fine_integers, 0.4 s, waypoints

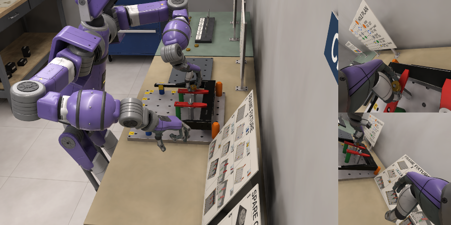R 392 -380 164, 14 10 -98, 80 57 17, 62, tips 15 8 124, 23 85 125, 6 85 126, -10 41 66. L 413 92 105, 0 0 -100, -61 -79 0, 27, tips 15 -26 124, 24 -67 126, 6 -68 125, -10 -40 66. Base. Camera 557 -1336 924, -15 82 -55, 99 14 -6
39229,-38031,16394,14027,27106,2361,6184,1489,848,12441,2333,8536,12546,638,8529,12585,-1016,4062,6612,41326,9210,10460,29715,-10174,0,2696,1538,-2563,12446,2409,-6694,12566,640,-6824,12499,-993,-4044,6615,0,0,0

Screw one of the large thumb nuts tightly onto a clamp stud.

39243,-37999,16388,14026,27107,2362,6153,1494,826,12447,2335,8518,12545,641,8512,12583,-1020,4088,6526,41341,9172,10438,27588,-15033,1,2169,1593,-3265,12305,2291,-6075,12462,639,-6596,12505,-998,-4097,6570,-18,-2,-1
